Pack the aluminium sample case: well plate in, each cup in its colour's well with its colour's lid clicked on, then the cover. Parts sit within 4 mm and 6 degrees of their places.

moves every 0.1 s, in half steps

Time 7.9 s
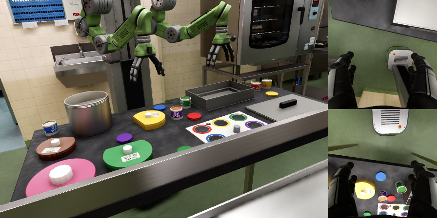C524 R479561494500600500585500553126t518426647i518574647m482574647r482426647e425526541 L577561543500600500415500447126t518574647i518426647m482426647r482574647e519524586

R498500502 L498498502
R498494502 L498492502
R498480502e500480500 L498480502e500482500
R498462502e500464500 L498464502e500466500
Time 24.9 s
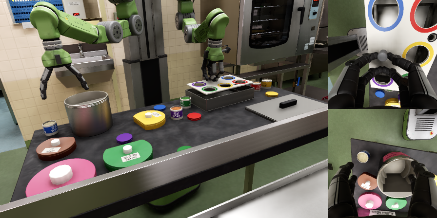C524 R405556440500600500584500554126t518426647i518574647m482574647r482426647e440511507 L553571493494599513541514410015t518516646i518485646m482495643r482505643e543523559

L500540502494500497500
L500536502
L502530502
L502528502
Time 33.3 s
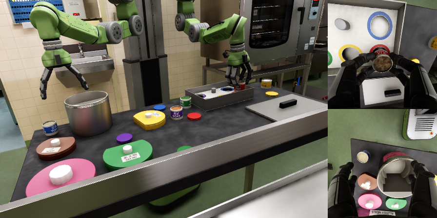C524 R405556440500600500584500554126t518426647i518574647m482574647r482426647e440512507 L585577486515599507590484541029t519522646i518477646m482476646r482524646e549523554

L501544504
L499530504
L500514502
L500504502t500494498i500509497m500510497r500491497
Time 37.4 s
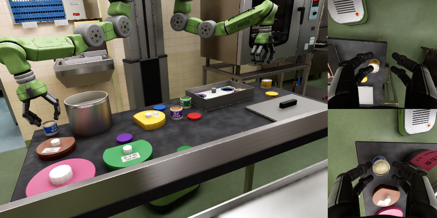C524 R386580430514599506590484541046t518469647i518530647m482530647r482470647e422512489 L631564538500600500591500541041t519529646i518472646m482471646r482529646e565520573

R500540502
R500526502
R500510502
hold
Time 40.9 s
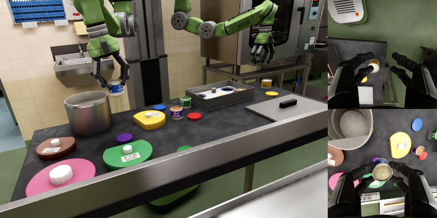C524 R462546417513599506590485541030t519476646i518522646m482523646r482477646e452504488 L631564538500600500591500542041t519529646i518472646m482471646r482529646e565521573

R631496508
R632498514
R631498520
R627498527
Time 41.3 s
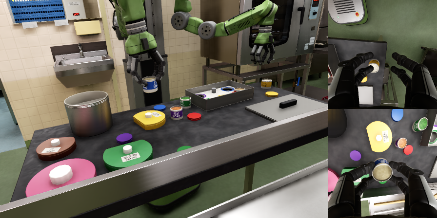C524 R490546420514599506590485541030t519476646i518522646m482523646r482477646e463507488 L631564538500600500591500542041t519529646i518472646m482471646r482529646e565521573

R625498537
R624498545
R618498556
R614498565
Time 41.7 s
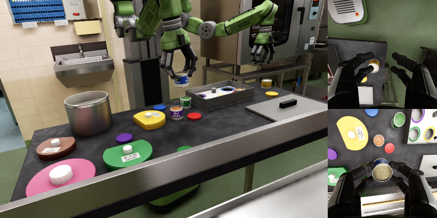C524 R516546429514599506590485541030t519476646i518522646m482523646r482477646e474510490 L631564538500600500591500542041t519529646i518472646m482471646r482529646e565521573

R606498576
R598498585
R591498594
R583498601
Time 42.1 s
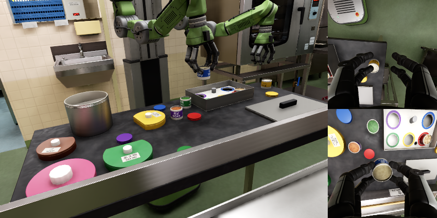C524 R538546447514599506590485541030t519476646i518522646m482523646r482477646e483513498 L631564538500600500591500542041t519529646i518472646m482471646r482529646e565521573

R576498607
R571498611
R569498610
R571500611
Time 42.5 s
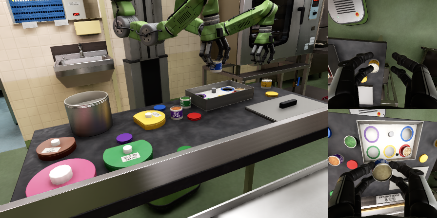C524 R554546471514599505590485541030t519476646i518522646m482523646r482477646e489517507 L631564538500600500591500542041t519529646i518472646m482471646r482529646e565521573

R571500611
R569500610
R564512605
R558524594
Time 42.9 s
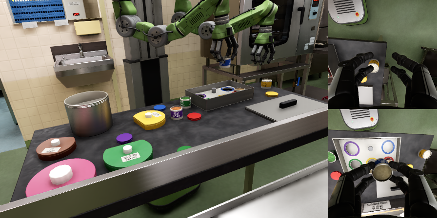C524 R570548493514599505590485541030t519476646i518522646m482523646r482477646e496520515 L632564538500600500591500542041t519529646i518472646m482471646r482529646e565521573

R544534571
R528538546
R515544529
R509546520
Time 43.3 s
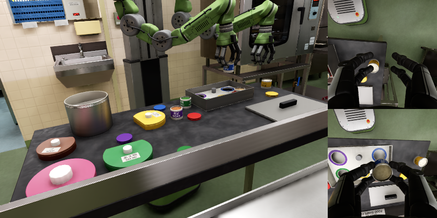C524 R576557503514599506590485541030t519476646i518522646m482523646r482477646e500525520 L632564538500600500591500542041t519529646i518472646m482471646r482529646e565521573

R504548513
R503550509
R499548504
R498540502
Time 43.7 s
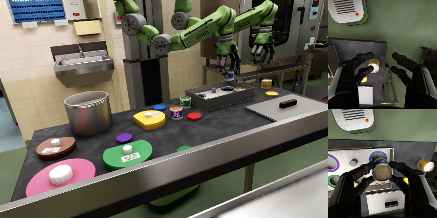C524 R577567504514599506590485541030t519476646i518522646m482523646r482477646e499530521 L632564538500600500591500542041t519529646i518472646m482471646r482529646e565521573

R496524499
R496508499
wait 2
R498498502
hold
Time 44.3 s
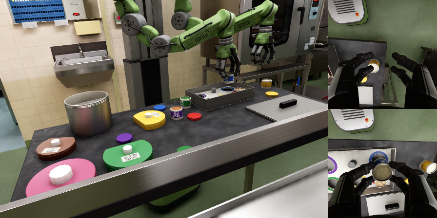C524 R577570504514599506590484541030t519476646i518522646m482523646r482477646e498532521 L632564538500600500591500542041t519529646i518472646m482471646r482529646e565521573

R496498501
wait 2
R496498499
Rr500514496
R496502501
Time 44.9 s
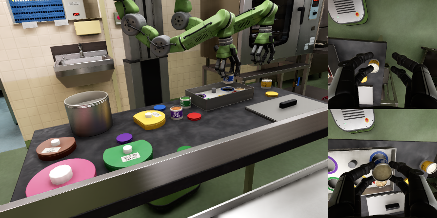C524 R577570504514599506590484541030t519477646i518522646m482523646r482477646e498532521 L632564538500600500591500542041t519529646i518472646m482471646r482529646e565521573

R495518503498500500500
R495536505496500499500
R495550503
R496554501
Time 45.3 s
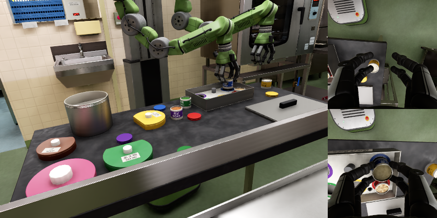C524 R577578505514599504590485541030t519477646i518522646m482523646r482477646e496534522 L632564538500600500591500542041t519529646i518472646m482471646r482529646e565521573

R498544500
R498528502
R496514501
Rt500506499i500492498m500491498r500510497
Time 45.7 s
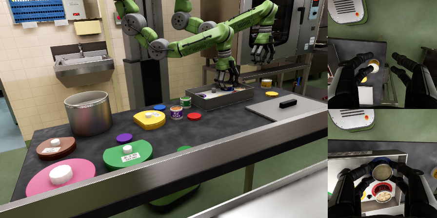C524 R577584505514599504590485541030t519477646i518522646m482523646r482477646e494536523 L632564538500600500591500542041t519529646i518472646m482471646r482529646e565521573

Rt500502499i500497499m500497499r500503499
Rt500499500i500501500m500501500r500499500
Rt500498500i500501500m500501500r500499500
Rt500498500i500501500m500501500r500498500
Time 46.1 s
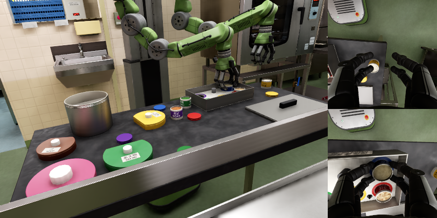C524 R577584505515599504590485541034t519475646i518525646m482525646r482475646e494536523 L632564538500600500591500542041t519529646i518472646m482471646r482529646e565521573

Rt500497500i500502500m500502500r500498500
Ri500502500m500503500r500497500
Ri500502500
Ri500502500r500498500
Ri500502500m500501500
Rt500499500m500501500r500499500
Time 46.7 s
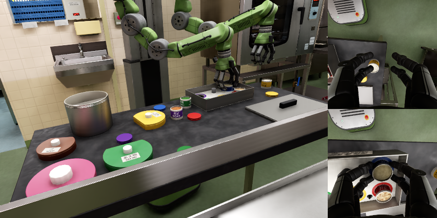C524 R576584504515599504590485541040t519472646i518527646m482528646r482472646e494536523 L632564538500600500591500542041t519529646i518472646m482471646r482529646e565521573

hold
Ri500502500
R498494500
R498474500
R494452499498498500500
R476438487500482500500
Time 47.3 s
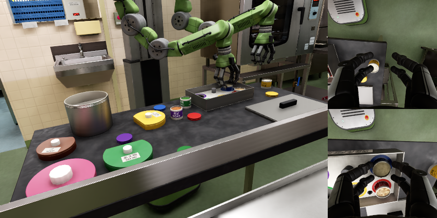C524 R576579504515599504590485542041t519471646i518529646m482528646r482472646e495535523 L632564538500600500591500542041t519529646i518472646m482471646r482529646e565521573

R456438474500464500500t500498500i500502500m500503500r500497500
R436458462500450500500
R425478456502442502500
R421492453502438502500
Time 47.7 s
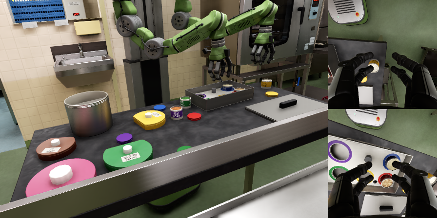C524 R564570497513599509571485569045t519470646i518530646m482531646r482469646e489534520 L631564538500600500591500541041t519529646i518472646m482471646r482529646e565521573

R423498452502438502500
R423500453500436502500
R421500453500436502500 L498498502
R421500453500438502500
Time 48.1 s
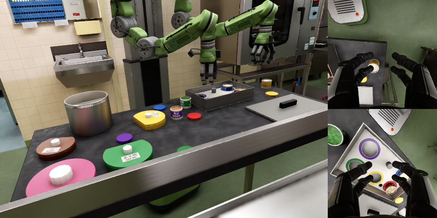C524 R548569488507599514533485593045t519469646i518531646m482531646r482469646e481532518 L632564538500600500591500542041t519529646i518472646m482471646r482529646e565521573

R421500453500438502500
R421502453500436502500
R423502455500438502500
R428504458500442502500
